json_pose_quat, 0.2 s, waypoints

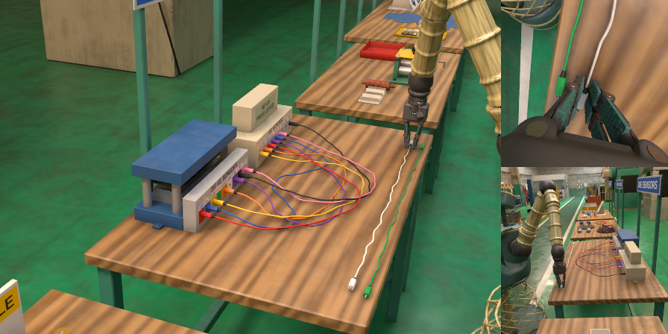R 139 -667 870, 1 -1 -100, 75 -66 1, 14. Base. Camera 1402 1055 1715, -32 -85 -42, -94 35 2
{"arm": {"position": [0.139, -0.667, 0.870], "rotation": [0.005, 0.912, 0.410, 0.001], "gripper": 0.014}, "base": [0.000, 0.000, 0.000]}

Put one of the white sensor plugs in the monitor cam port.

{"arm": {"position": [0.138, -0.667, 0.871], "rotation": [0.003, 0.914, 0.405, 0.001], "gripper": 0.000}, "base": [0.000, 0.000, -0.001]}
